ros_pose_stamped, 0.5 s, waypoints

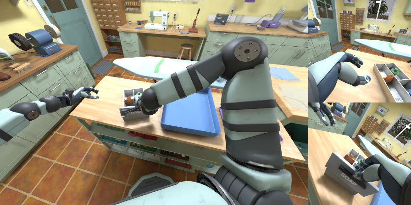R 488 -5 969, 17 27 -95, 98 -8 16, 7, tips 12 34 104, 18 54 107, 3 54 106, -8 34 55. L 619 202 989, 14 -80 -58, -98 -18 0, 36, tips 13 -15 105, 20 -64 105, 5 -64 105, -8 -34 56. Base. Head -14 49. Camera 130 -17 1407, 63 -16 -76, -24 -97 0
right_pose: {position: {x: 0.4876, y: -0.0049, z: 0.9693}, orientation: {x: -0.716, y: -0.679, z: -0.157, w: 0.039}}
right_gripper: {position: 0.0073}
right_thumb: {thumb_x: 0.0124, thumb_y: 0.0342, thumb_z: 0.1044}
right_index: {index_x: 0.0180, index_y: 0.0542, index_z: 0.1067}
right_middle: {middle_x: 0.0025, middle_y: 0.0540, middle_z: 0.1061}
right_ring: {ring_x: -0.0083, ring_y: 0.0342, ring_z: 0.0554}
left_pose: {position: {x: 0.6188, y: 0.2023, z: 0.9895}, orientation: {x: 0.680, y: -0.570, z: 0.353, w: 0.295}}
left_gripper: {position: 0.0364}
left_thumb: {thumb_x: 0.0129, thumb_y: -0.0147, thumb_z: 0.1046}
left_index: {index_x: 0.0197, index_y: -0.0636, index_z: 0.1052}
left_middle: {middle_x: 0.0049, middle_y: -0.0638, middle_z: 0.1049}
left_ring: {ring_x: -0.0084, ring_y: -0.0340, ring_z: 0.0560}
base: {forward: 0.0000, left: 0.0000, turn_left: 0.000}
head: {pan: -0.244, tilt: 0.856}

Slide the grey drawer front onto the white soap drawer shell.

right_pose: {position: {x: 0.4875, y: -0.0052, z: 0.9616}, orientation: {x: -0.716, y: -0.679, z: -0.158, w: 0.039}}
right_gripper: {position: 0.0000}
right_thumb: {thumb_x: 0.0119, thumb_y: 0.0473, thumb_z: 0.0995}
right_index: {index_x: 0.0183, index_y: 0.0471, index_z: 0.1043}
right_middle: {middle_x: 0.0030, middle_y: 0.0480, middle_z: 0.1046}
right_ring: {ring_x: -0.0083, ring_y: 0.0344, ring_z: 0.0555}
left_pose: {position: {x: 0.6189, y: 0.2022, z: 0.9893}, orientation: {x: 0.680, y: -0.571, z: 0.353, w: 0.295}}
left_gripper: {position: 0.0368}
left_thumb: {thumb_x: 0.0130, thumb_y: -0.0146, thumb_z: 0.1046}
left_index: {index_x: 0.0195, index_y: -0.0633, index_z: 0.1053}
left_middle: {middle_x: 0.0048, middle_y: -0.0644, middle_z: 0.1050}
base: {forward: -0.0001, left: 0.0000, turn_left: 0.000}
head: {pan: -0.242, tilt: 0.855}
